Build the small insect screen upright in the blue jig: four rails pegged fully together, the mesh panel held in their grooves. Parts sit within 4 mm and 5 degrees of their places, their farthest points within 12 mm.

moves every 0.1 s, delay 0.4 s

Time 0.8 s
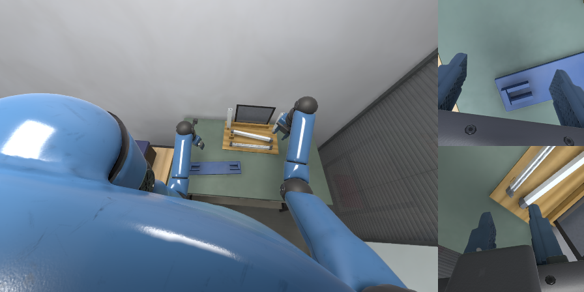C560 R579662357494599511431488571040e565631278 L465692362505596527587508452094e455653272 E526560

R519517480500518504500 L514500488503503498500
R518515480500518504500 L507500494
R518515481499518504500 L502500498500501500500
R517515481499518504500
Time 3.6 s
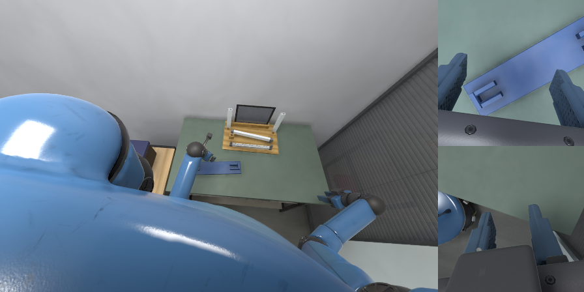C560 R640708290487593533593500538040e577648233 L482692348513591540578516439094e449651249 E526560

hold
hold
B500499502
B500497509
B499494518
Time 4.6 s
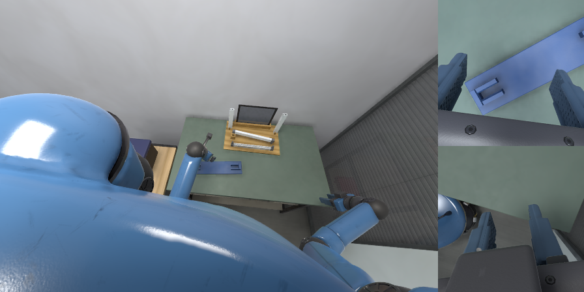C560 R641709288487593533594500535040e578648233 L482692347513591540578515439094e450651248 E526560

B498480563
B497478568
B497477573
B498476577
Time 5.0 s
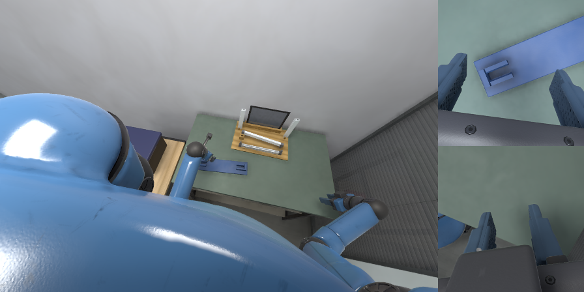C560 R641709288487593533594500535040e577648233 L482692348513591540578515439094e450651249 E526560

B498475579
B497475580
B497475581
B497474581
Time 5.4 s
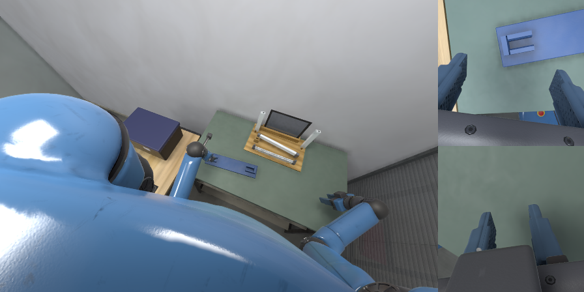C560 R641709288487593533594500535040e578648235 L482692348513591540578516439094e450651247 E526560

B497475579
B498476576
B498477573
B497478568
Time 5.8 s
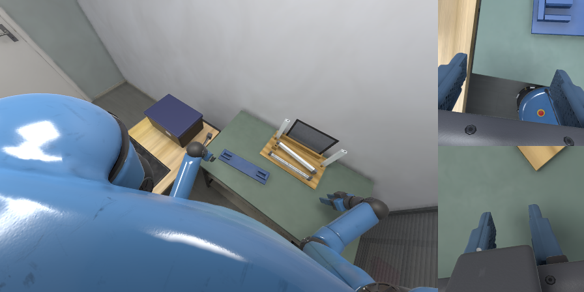C560 R641709288487593533594500535040e578648235 L482692348513591540578516439094e450651247 E526560

B497480563
B498482557
B498484551
B498487543
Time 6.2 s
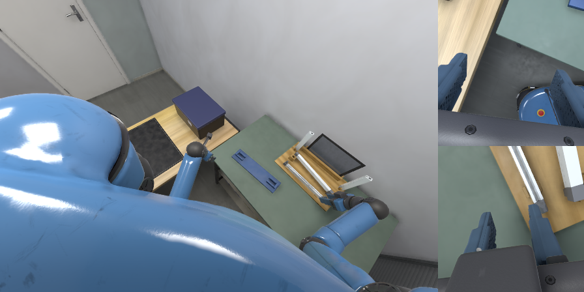C560 R641709288487593533594500535040e578648234 L482692348513591540578516439094e450651247 E526560

B498489535
B499492526
B499494518
B500497509
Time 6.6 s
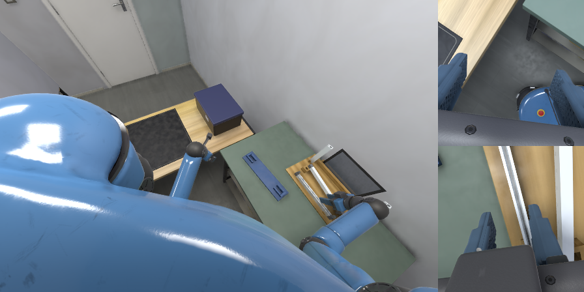C560 R641709288487593533594500535040e577648233 L482692348513591540578516439094e449651249 E526560

hold
hold
hold
hold
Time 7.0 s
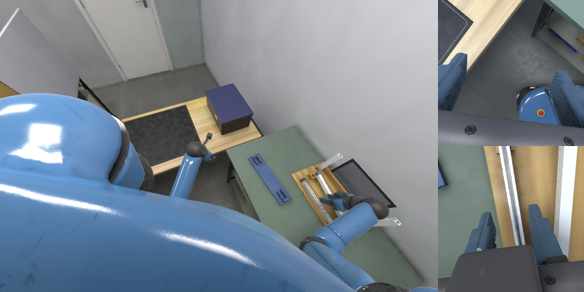C560 R641709288487593533594500535040e577648233 L482692348513591540578516439094e449651249 E526560

hold
R500501500 L500500500
R500505500e500505500 L500505500e500505500
R500511500e500512500 L500511500e500512500
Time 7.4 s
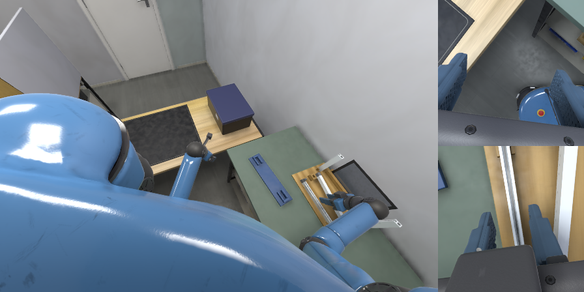C560 R641709288487593533594500535040e577648233 L482692348513591540578516439094e449651249 E526560

R500513500e500515500 L500513500e500515500
R500509500e500510500 L500509500e500510500
hold
hold
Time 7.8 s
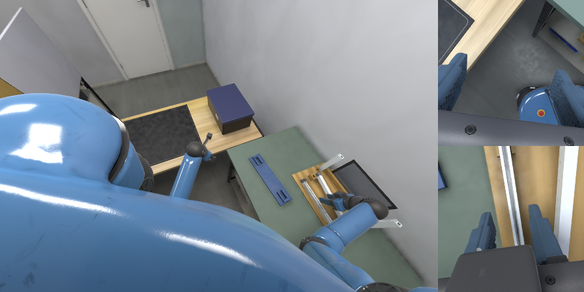C560 R641709288487593533594500535040e577649233 L482693348513591540578516439094e449652249 E526560

hold
hold
hold
E494500
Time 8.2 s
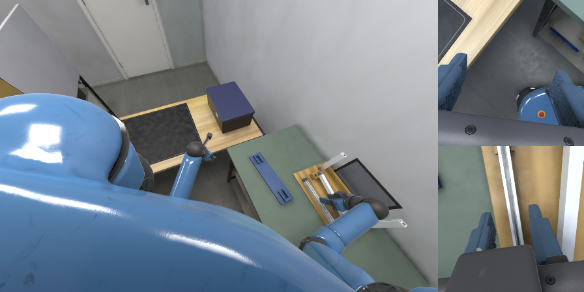C560 R641709288487593533594500535040e577648233 L482692348513591540578516439094e449651249 E526560

E473500
E441500
E408500
E382500
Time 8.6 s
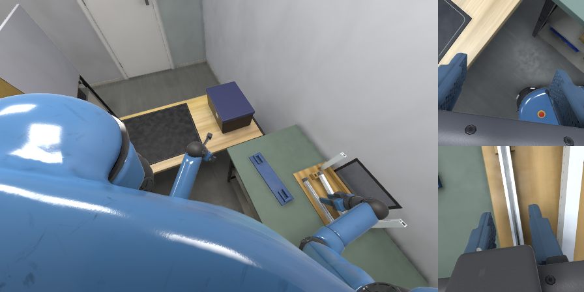C560 R641709289487593533593500536040e577648233 L481692348513591540578516439094e449651249 E526560

E370500
E372500
E390500
E420500
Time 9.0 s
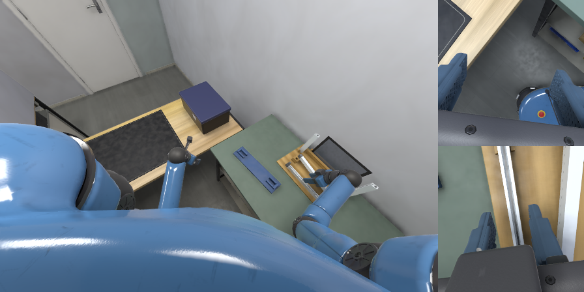C560 R615709332477593527577500564040e573648259 L444692336499591542593516468094e447651232 E506560

hold
hold
hold
hold
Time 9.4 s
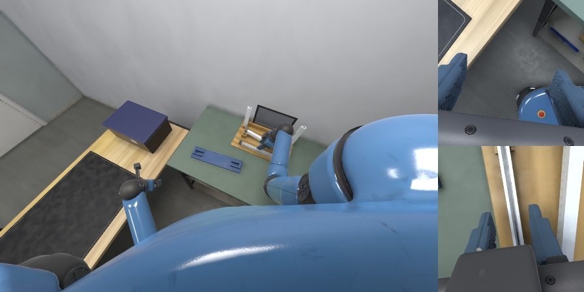C560 R553709376467593513536500593040e551648291 L402692297479591536597516517094e454651207 E478560

hold
hold
hold
R502504499
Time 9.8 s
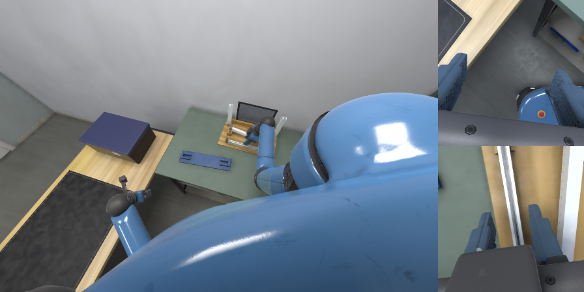C560 R543709379466593510530500596040e547648295 L398692290477591535596516523094e455651204 E474560

R503510499500501500500
R505519498
R506526498500501500500
R504528499
R501525500
R500518500
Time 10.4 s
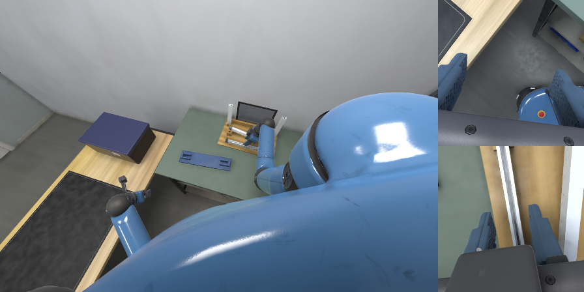C560 R544714379466593511530500595040e547648295 L398692290477591535596516523094e455651204 E474560

R500511500
hold
hold
R500500499500500500460
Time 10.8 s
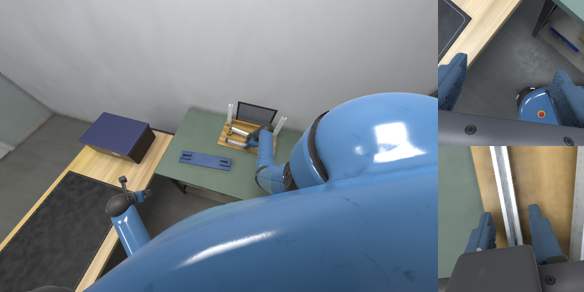C560 R545725379466593511531501595040e548648297 L398692290477591535596516523094e455651204 E474560

R500500499
hold
hold
hold
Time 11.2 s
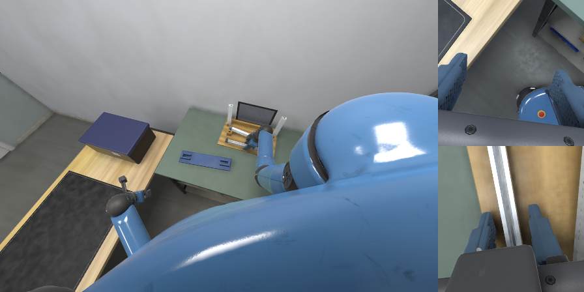C560 R545726379466593511531500595040e548647298 L398692290477591535596516523094e455651204 E474560

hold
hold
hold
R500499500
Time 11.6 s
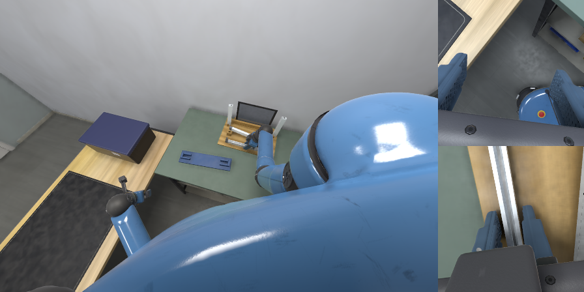C560 R545726379466593511531500595016e548647298 L398692290477591535596516523094e455651204 E474560

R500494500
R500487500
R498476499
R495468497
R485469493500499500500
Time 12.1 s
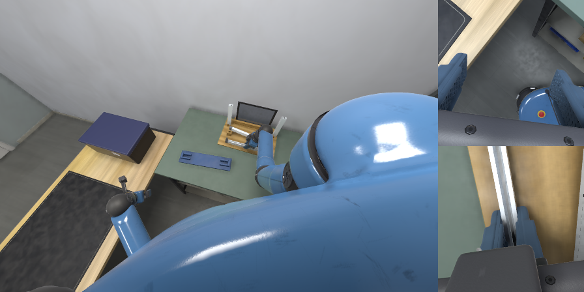C560 R545725378466593511531500595015e548648297 L398692290477591535596516523094e455651204 E474560

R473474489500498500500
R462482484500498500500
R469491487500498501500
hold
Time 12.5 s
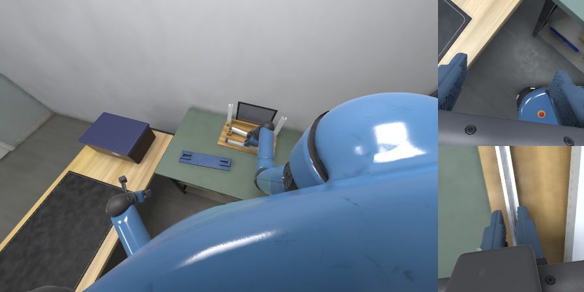C560 R542713377466593511531500595005e546649293 L398692290477591535596516523094e455651204 E474560

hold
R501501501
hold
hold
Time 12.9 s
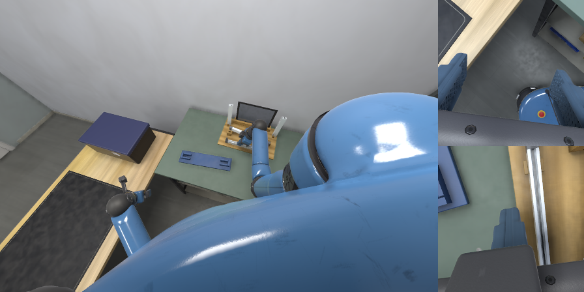C560 R531708373466593510528500596000e544651287 L398692290477591535596516523094e456651204 E474560

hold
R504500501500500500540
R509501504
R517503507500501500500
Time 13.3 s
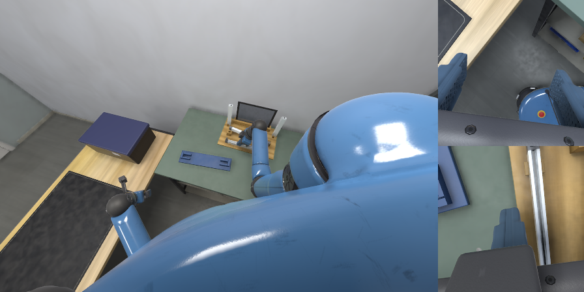C560 R530708373465593510528500596000e543651287 L397692290477591535596516523094e455651204 E474560

R523505509500502500500
R525504509
R522503508500501499500
R515503506500501499500
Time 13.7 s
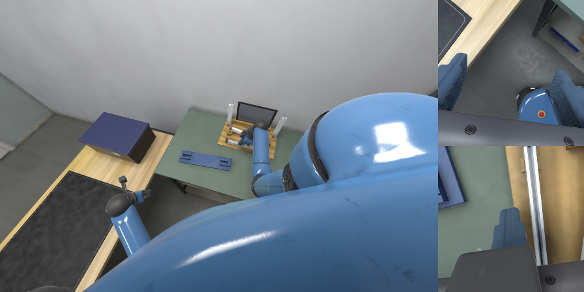C560 R535709374465593510529500596000e544650289 L398692290477591535596516523094e456651204 E474560

R509502504
R504501501
hold
hold
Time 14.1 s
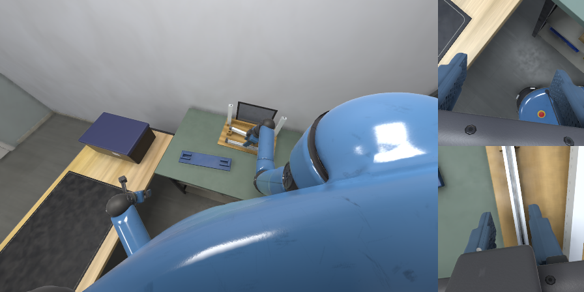C560 R543711378466593511531500595040e546649293 L398692290477591535596516523094e455651204 E474560

R500503500
R500509500500501500500
R500517500
R500523500
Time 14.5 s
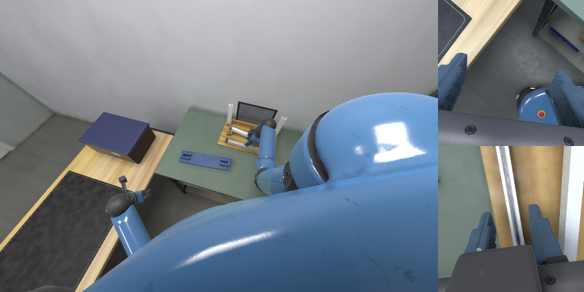C560 R545711378466593511531500595040e547649294 L398692290477591535596516523094e455651204 E474560

R501524501
R501521500
R500515499
R500509500
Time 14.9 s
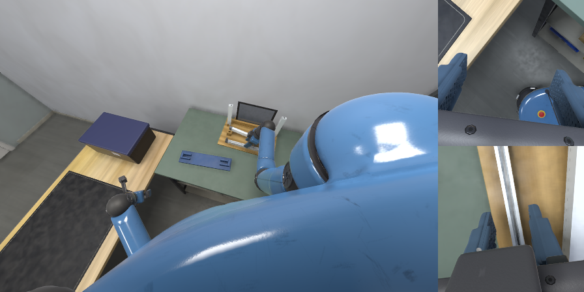C560 R545717378466593511532500595040e547649294 L398692290477591535596516523094e455651204 E474560

R500504500
hold
hold
R500499500500500500460
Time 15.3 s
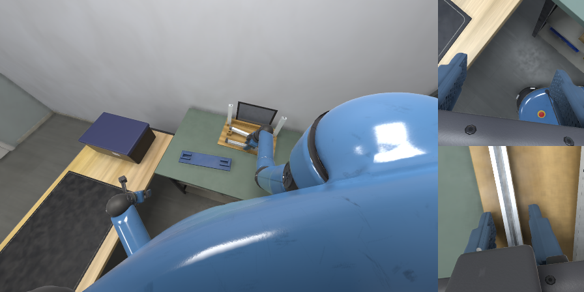C560 R545725378466593511532500595040e548648297 L398692290477591535596516523094e455651204 E474560

hold
hold
hold
hold
hold
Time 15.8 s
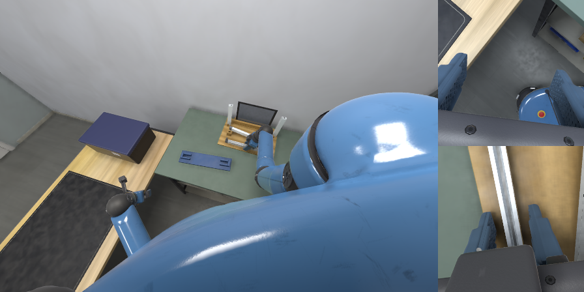C560 R545726378466593511532500595040e548648297 L398692290477591535596516523094e455651204 E474560

R500499500
R500494500
R500487500
R498477499
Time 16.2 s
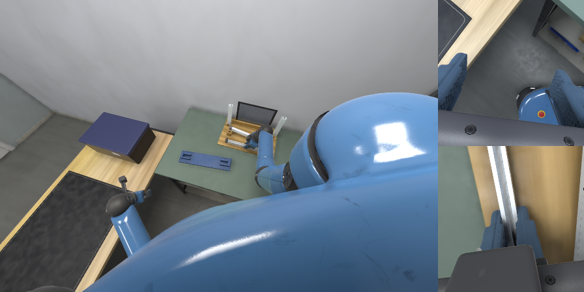C560 R545726378466593511532500595016e548648297 L398692290477591535596516523094e455651204 E474560

R494468497500499500500
R485468493
R474473489500498501500
R462482484500498501500
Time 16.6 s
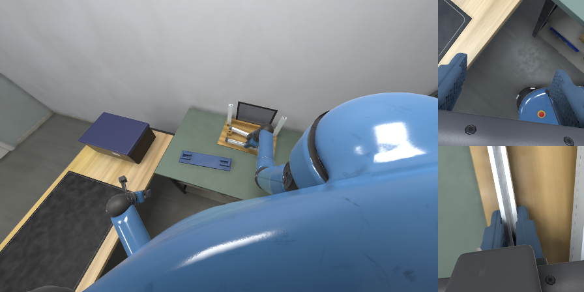C560 R545720378466593512532500595015e547648295 L398692290477591535596516523094e455651204 E474560

R454489482500498500500
R451496482500497500500
R450500482500497501500
R450503483500497501500
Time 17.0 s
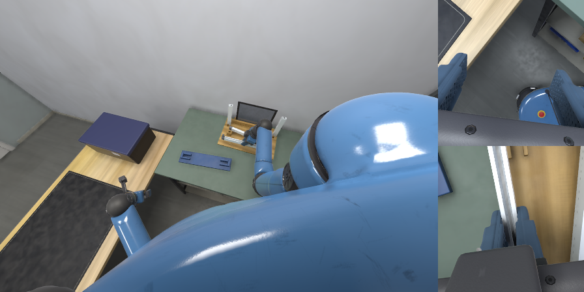C560 R534708374466593511530500596015e544650288 L398692290477591535596516523094e455651204 E474560

R450505483500497501500
R450506484500497501500
R450506484500497501500
R451506484
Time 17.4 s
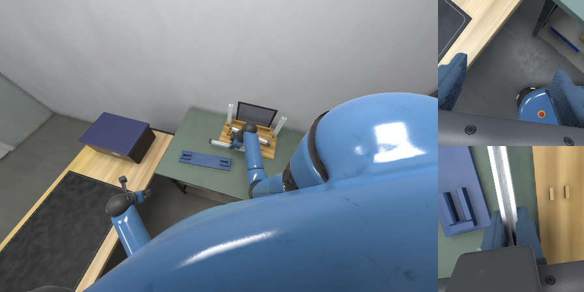C560 R512708366466594509526500597015e540652281 L398692290477591535596516523094e455651204 E474560

R453506485500498500500
R459506487500498500500
R468505490500498501500
R479504493
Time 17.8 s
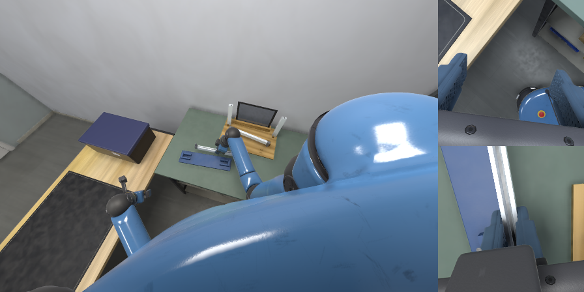C560 R490711359465593508522500598015e537652279 L398692290477591535596516523094e455651204 E474560

R488503496
hold
R499500500
hold
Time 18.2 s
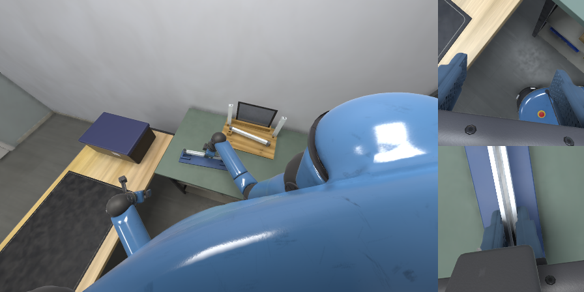C560 R476713354465593507520500598015e535652280 L398692290477591535596516523094e456651204 E474560

R500499500
hold
R501503499500500499500
R502506499499499498500
R503509499499499498500
R503510499500500498500
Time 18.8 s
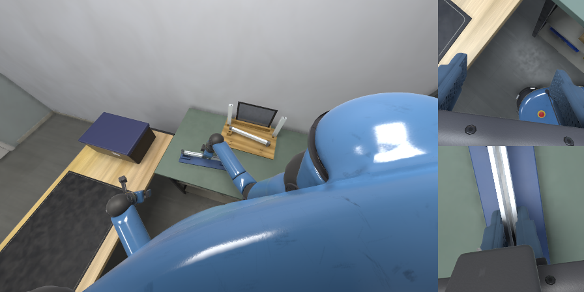C560 R475714354465593507519500598015e534652280 L398692290477591535596516523094e455651204 E474560

R502510499500500498500
R500509499
R497507500
R496506500500500501500
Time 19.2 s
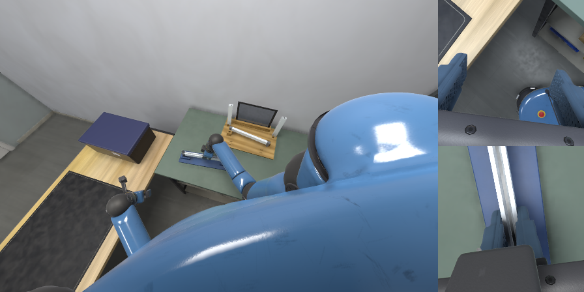C560 R475717353466594506519500598015e534651281 L398692290477591535596516523094e455651204 E474560

R497506500
R499506500500500502500
R499507500500500502500
R499507500500500502500
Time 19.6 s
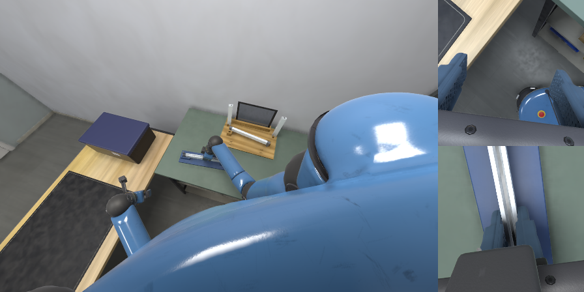C560 R475721353468595506519500598015e533651282 L398692290477591535596516523094e455651204 E474560

R499505500
R499504500
hold
hold
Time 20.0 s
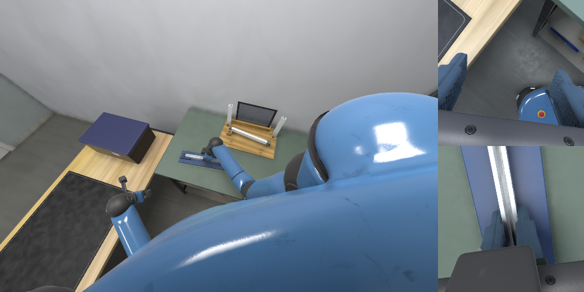C560 R474724353466594506519500598015e533651282 L397692290477591535596516523094e455651204 E474560

R499503500500500500500
hold
R499503500500500500525
hold
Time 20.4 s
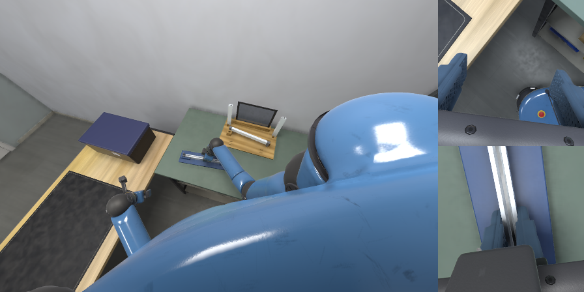C560 R474725354465593507519500598015e533651283 L397692290477591535596516523094e455651205 E474560

hold
hold
hold
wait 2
R501494499
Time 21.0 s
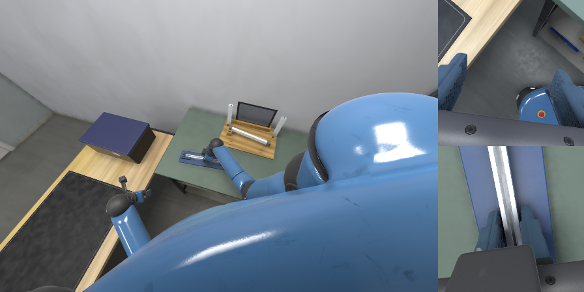C560 R474726353465593506519500598031e533651282 L398692290477591535596516523094e455651204 E474560

R501486500
R501474502500503500500
R502464505500507501512
R506458513500512501500
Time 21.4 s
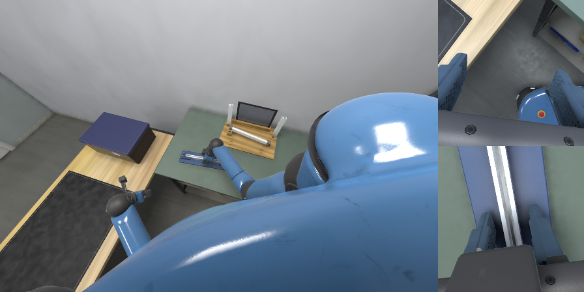C560 R475726353465593507519500598040e533651282 L398692290477591535596516523094e455651204 E474560

R512458523500516501500
R516462530501518502500
R517468532501519502500
R518473533501519502500
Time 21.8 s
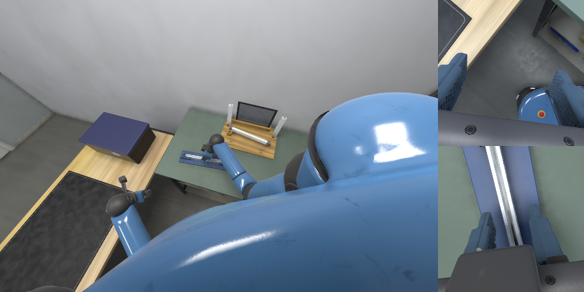C560 R476710356465593511529500596040e535652280 L398692290477591535596516523094e455651204 E474560

R519476534501519501500
R518480532501518501500
R518482531501518501500
R519483531501519501500
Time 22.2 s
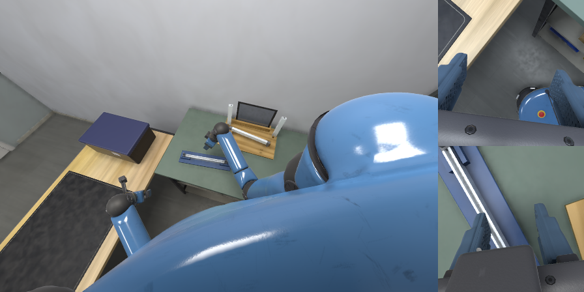C560 R483696370467592522555500584052e534651284 L398692290477591535596516523094e455651204 E474560

R518483531502519501500
R518484531502518501500
R519484531502518501500
R520484532502519501500
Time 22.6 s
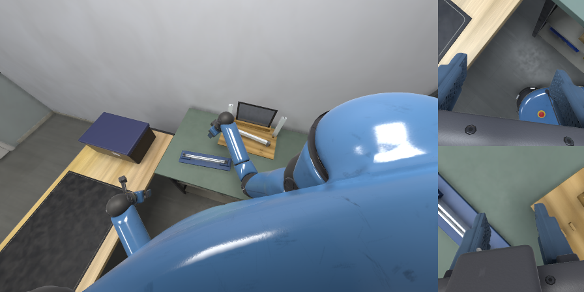C560 R492687384473591531576501565052e533649291 L398692290477591535596516523094e455651204 E474560

R521484533502519500500
R522484534502518500500
R523483535502518500500
R524482537502518500500
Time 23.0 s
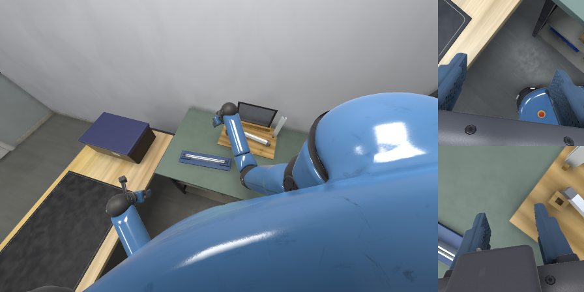C560 R499681396480590539590501544052e533647297 L398692290477591535596516523094e455651204 E474560

R524482538502518500500
R522483534501515500500
R518486527501512500500
R512491518501508500500
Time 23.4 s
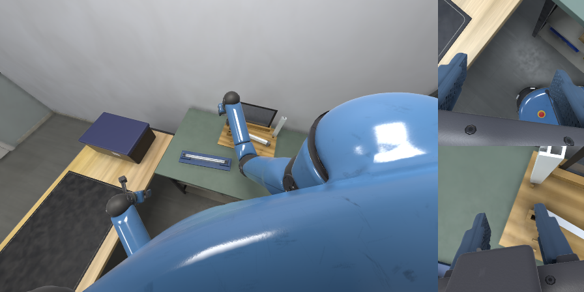C560 R509674412492588546598500518052e532643308 L398692290477591535596516523094e455651204 E474560

R507495511501505500500
R504498505
R501499501
hold
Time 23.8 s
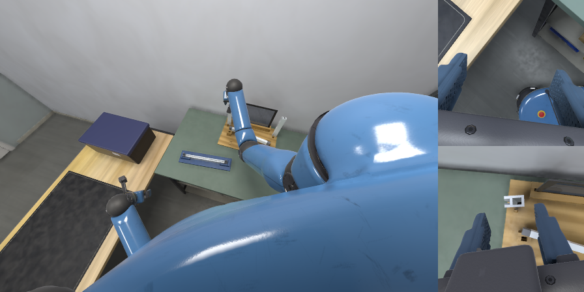C560 R517668425501588548600500497052e531636320 L398692290477591535596516523094e455651204 E474560

hold
R499504502500501500500
R499510505500502500500
R499518508500504500500
R499524509500505500500
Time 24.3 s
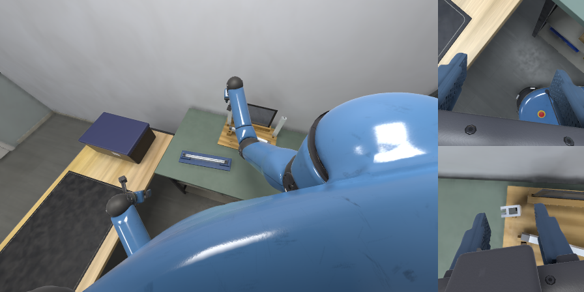C560 R519667427503587548600500493052e531634322 L398692290477591535596516523094e455651204 E474560

R499527506501504500500
R499525502
R499519499
R500511499
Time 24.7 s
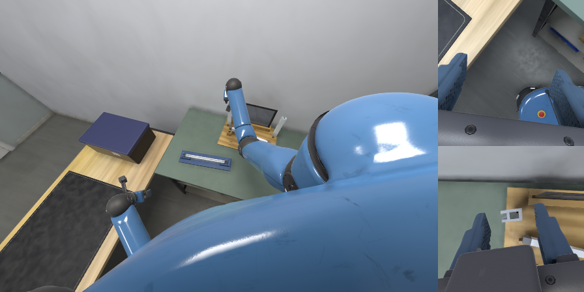C560 R519673430505588548599500489052e530632324 L398692290477591535596516523094e455651204 E474560

R500505500
hold
hold
R500499500500500500460
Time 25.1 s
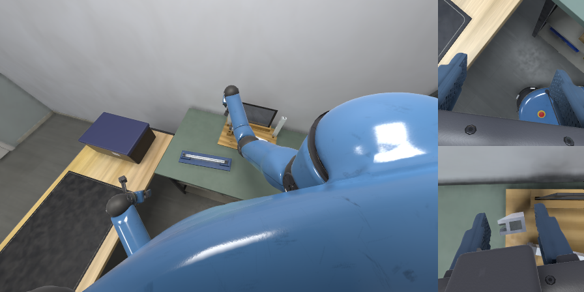C560 R518683431506587549599500486052e530632324 L398692290477591535596516523094e455651204 E474560

R500499500500500500460
R500500499500500500460
hold
R500500500500500500460
R500499500500500500470
